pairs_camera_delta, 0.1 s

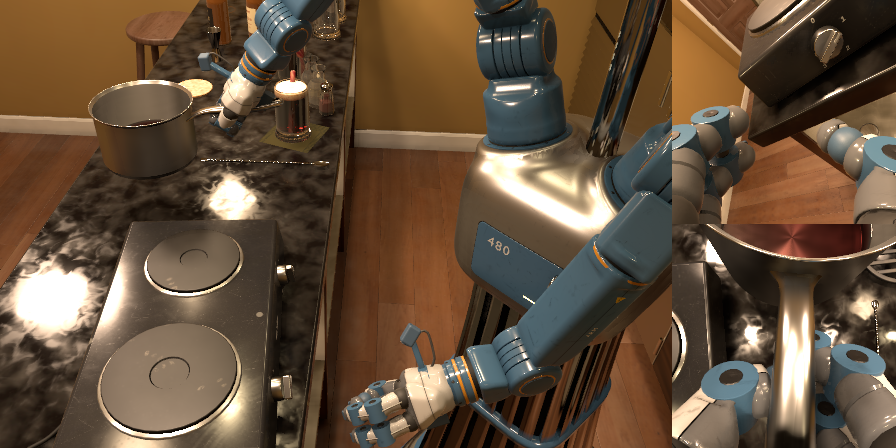R -199 -178 1119, -54 62 58, 12 -62 78, 0, tips 0 7 100, 16 3 110, -19 -9 102. L 37 245 822, -94 33 9, 7 -7 99, 44, tips 0 34 116, 15 -32 117, -15 -33 117. Camera 773, 0 -78 -63

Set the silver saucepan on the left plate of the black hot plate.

R: position x=+15 y=+31 z=-41 rotation rx=+0.5 ry=-4.4 rz=-1.7 thumb thumb_x=+0 thumb_y=+10 thumb_z=-14 index index_x=-7 index_y=-14 index_z=-14 middle middle_x=+4 middle_y=-8 middle_z=-11 | L: position x=+1 y=+0 z=-1 rotation rx=+0.0 ry=+0.0 rz=+0.1 grip=+1 thumb thumb_x=+0 thumb_y=+0 thumb_z=+0 index index_x=+0 index_y=+0 index_z=+0 middle middle_x=+0 middle_y=+0 middle_z=+0
